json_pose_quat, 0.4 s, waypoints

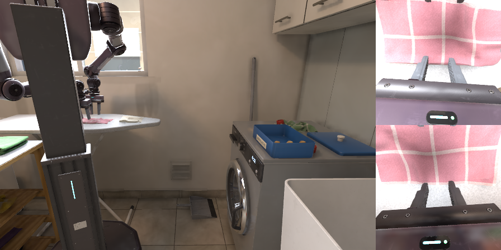R 527 -117 72, -11 9 -99, 48 88 2, 40. L 430 -55 72, 16 -9 -98, -54 -84 -1, 40. Base. Camera -967 -122 407, 86 -41 -30, -43 -90 0
{"right": {"position": [0.527, -0.117, 0.072], "rotation": [0.063, -0.247, -0.967, -0.028], "gripper": 0.040}, "left": {"position": [0.430, -0.055, 0.072], "rotation": [0.020, 0.955, -0.282, 0.091], "gripper": 0.040}, "base": [0.000, 0.000, 0.000]}

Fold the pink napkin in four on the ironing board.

{"right": {"position": [0.525, -0.115, 0.042], "rotation": [0.084, -0.248, -0.965, -0.025], "gripper": 0.032}, "left": {"position": [0.434, -0.056, 0.041], "rotation": [0.016, 0.955, -0.286, 0.084], "gripper": 0.032}}
